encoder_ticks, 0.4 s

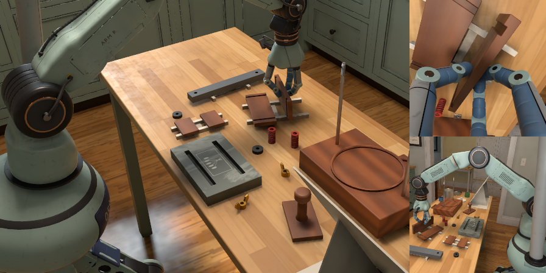R joints -27 43 71 -5 57 27, 531 275 64, 0 0 -100, 100 4 0, 6, tips 0 -17 145, 6 6 142, -6 6 142. Torso joints 228. Base. Camera 284 -915 779, 1 82 -57, 99 -7 -8
1746,2541,2853,1990,2702,2351,6,0,-17,145,6,6,142,-6,6,142,228,0,0,2048

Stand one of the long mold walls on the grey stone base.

1763,2454,2918,1995,2760,2295,0,0,2,135,-10,-6,130,9,-6,131,228,0,0,2048
